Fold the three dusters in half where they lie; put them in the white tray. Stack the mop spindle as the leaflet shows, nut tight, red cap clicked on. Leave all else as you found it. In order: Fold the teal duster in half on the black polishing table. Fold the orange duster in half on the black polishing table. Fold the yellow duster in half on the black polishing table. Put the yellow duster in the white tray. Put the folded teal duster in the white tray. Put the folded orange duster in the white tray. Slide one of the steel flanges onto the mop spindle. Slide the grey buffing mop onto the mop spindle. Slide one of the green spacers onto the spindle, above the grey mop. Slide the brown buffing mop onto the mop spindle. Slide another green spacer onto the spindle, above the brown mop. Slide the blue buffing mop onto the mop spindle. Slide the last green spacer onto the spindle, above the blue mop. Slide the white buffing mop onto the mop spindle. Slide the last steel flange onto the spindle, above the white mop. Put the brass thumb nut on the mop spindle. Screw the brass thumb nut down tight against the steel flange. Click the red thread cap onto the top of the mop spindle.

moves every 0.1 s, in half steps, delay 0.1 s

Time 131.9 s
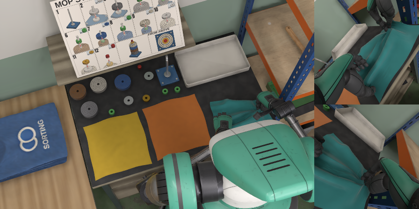C566 R596919426500600499470500595000t511546621i522551626m504558625r487548622l472549609e644874329 L558924405502599510486510401060t514490624i521415625m504415626r488415622l472413609e480879330

L505504481
L506506477
L507506475t503505500
L507506475500502500500t503508500
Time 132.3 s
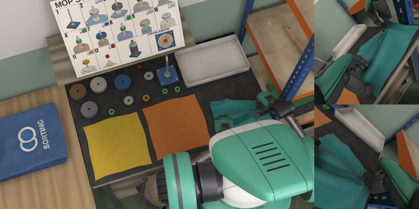C566 R596919426500600499470500595000t511546621i522551626m504558625r487548622l472549609e644874329 L559924401502599511486511402054t513484625i521415625m504415626r488415622l472413609e480879328

L506506479t504510500
L504506486500500500500t504510500
Lt504511500
Lt504512500
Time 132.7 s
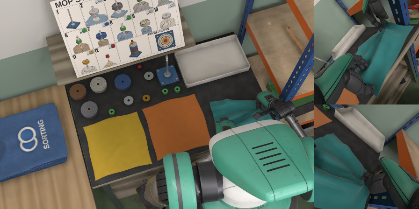C566 R596919426500600499470500595000t511546621i522551626m504558625r487548622l472549609e644874329 L560924399502599511486511402056t514487624i521415625m504415626r488415622l472413609e480879327

Lt504512500
Lt504512500
Lt504512500
Lt504512500
Lt504512500
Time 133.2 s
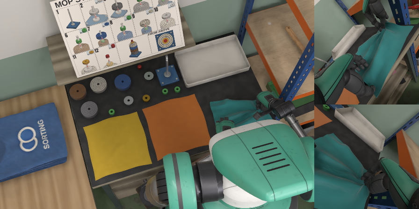C566 R596919426500600499470500595000t511546621i522551626m504558625r487548622l472549609e644874329 L560924399502599511486511402058t515489624i521415625m504415626r488415622l472413609e480879327

Lt504512499
Lt504512499
Lt504512499
hold
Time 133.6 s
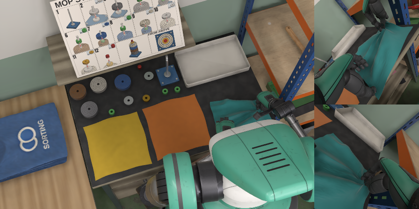C566 R596919426500600499470500595000t511546621i522551626m504558625r487548622l472549609e644874329 L560924399502599511486511402062t516493624i521415625m504415626r488415622l472413609e480879327

hold
Lt502507500
Lt498497501
Lt497491501
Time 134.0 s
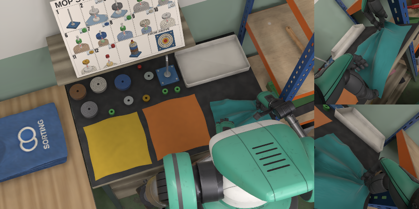C566 R597919426500600499470500595000t511546621i522551626m504558625r487548622l472549609e644874329 L560925398502599511486511402069t518500624i521415625m504415626r488415622l472413609e480879327

Lt497491500
Lt497491500
L499498502t497491500
Lt497491500
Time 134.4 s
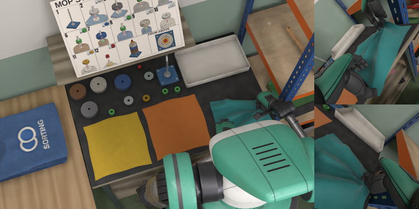C566 R597919426500600500470500595000t511546621i522551626m504558625r487548622l472549609e644874329 L560925398502599511486511402065t516496624i521415625m504415626r488415622l472413609e480879326

L499498504t498490500
L498492506t498490500
L497486510t498489500
L497482512
L497482510500500500500t500501500
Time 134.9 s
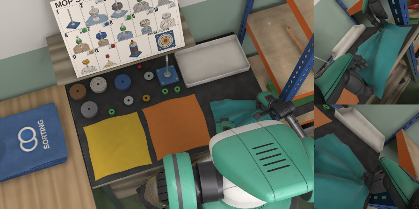C566 R596919426500600499470500595000t511546621i522551626m504558625r487548622l472549609e644874329 L560923399502599511486511402055t514486624i521415625m504415626r488415622l472413609e480879327

L497488510t501505500
L496492514
L495496519t501503500
L491496525
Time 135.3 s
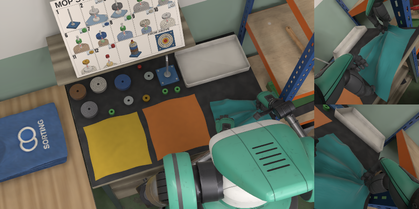C566 R597919426500600499470500595000t511546621i522551626m504558625r487548622l472549609e644874329 L559921402502599511486511402059t515489624i521415625m504415626r488415622l472413609e480879329

L491498527
L491498527
L492498523
L493500517
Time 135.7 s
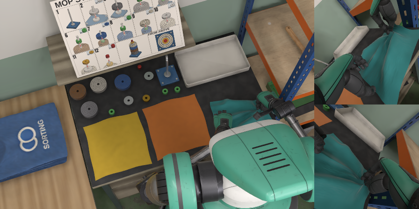C566 R596919426500600499470500595000t511546621i522551626m504558625r487548622l472549609e644874329 L557921407501599510486511402060t515490624i521415625m504415626r488415622l472413609e480878332

L497508512
L497514510
L498516508
L499516504
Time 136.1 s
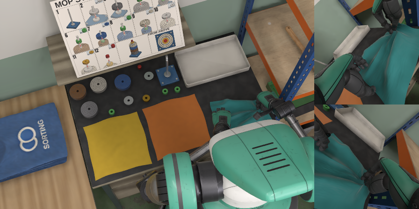C566 R597919426500600499470500595000t511546621i522551626m504558625r487548622l472549609e644874329 L556923410501599511486511402060t515490624i521415625m504415626r488415622l472413609e480878332

hold
L500504500
L500500500
Lt500501500
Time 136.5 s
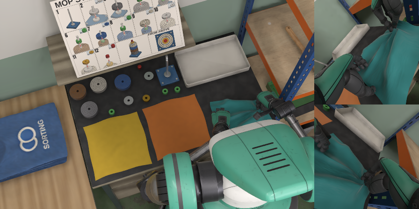C566 R597919426500600499470500595000t511546621i522551626m504558625r487548622l472549609e644874329 L556924410501599511486511402060t515490624i521415625m504415626r488415622l472413609e481878332

hold
L500502500
hold
L500504500
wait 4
Lt501501500
hold
hold
hold
L497502503
L496502507
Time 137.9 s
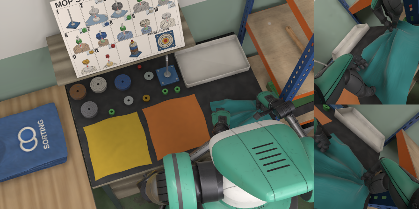C566 R597919426500600499470500595000t511546621i522551626m504558625r487548622l472549609e644874329 L556924411501599510486510402061t515491624i521415625m504415626r488415622l472413609e481878333

L495502511
L494502515t500499501
L493502517t499497501
L493502519t498495501
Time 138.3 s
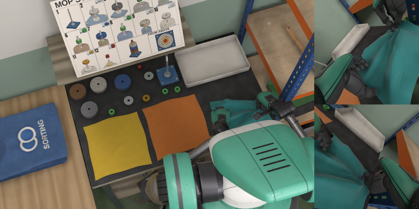C566 R597919426500600500470500595000t511546621i522551626m504558625r487548622l472549609e644874329 L556924413502599510486510402066t517497625i521415625m504415626r488415622l472413609e481878334

L492502521t497492500
L492502521t497491500
L493502519t497491500
L493500519t498492500
